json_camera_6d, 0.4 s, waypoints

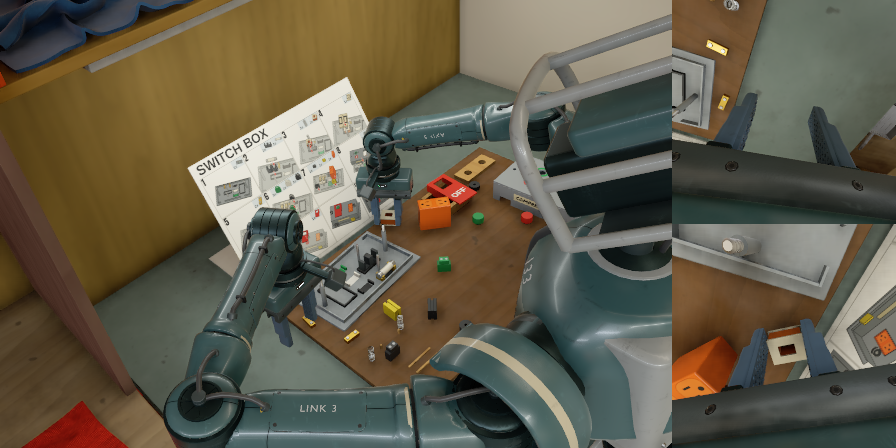R 111 -12 1420, 12 76 64, -97 -5 23, 34. L -61 166 1080, 11 76 64, -59 57 -57, 53. Base. Camera 957, -12 -76 -64
{"right": {"position": [0.111, -0.012, 1.420], "rotation": [-0.205, 0.651, -0.731, -0.972, -0.046, 0.232], "gripper": 0.034}, "left": {"position": [-0.061, 0.166, 1.080], "rotation": [0.800, 0.315, -0.510, -0.589, 0.574, -0.569], "gripper": 0.053}, "base": [0.000, 0.000, 0.000]}

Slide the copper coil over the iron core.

{"right": {"position": [0.094, -0.047, 1.365], "rotation": [-0.286, 0.648, -0.706, -0.951, -0.100, 0.293], "gripper": 0.029}, "left": {"position": [-0.061, 0.166, 1.080], "rotation": [0.800, 0.315, -0.510, -0.589, 0.574, -0.569], "gripper": 0.053}, "base": [0.000, 0.000, 0.000]}
